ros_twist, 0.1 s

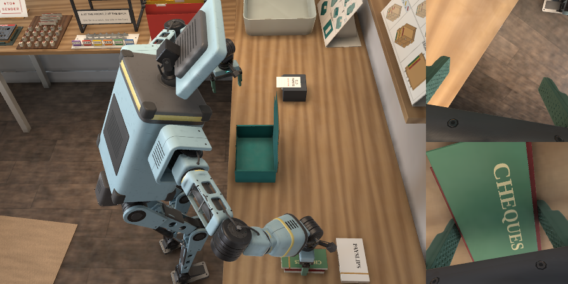R 361 -575 773, 0 0 -100, -41 -91 0, 89. L 402 237 932, 1 1 -100, -100 7 -1, 110. Base. Camera -111 -1180 2265, 19 64 -75, 93 -36 -7

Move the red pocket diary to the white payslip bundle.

right_twist: {linear: {x: 0.005, y: -0.001, z: 0.049}, angular: {x: 0.00, y: 0.00, z: 0.00}}
right_gripper: {position: 0.079}
left_twist: {linear: {x: 0.000, y: 0.000, z: 0.000}, angular: {x: 0.00, y: 0.00, z: 0.00}}
left_gripper: {position: 0.110}
cmd_vel: {linear: {x: 0.000, y: 0.000}, angular: {z: 0.00}}
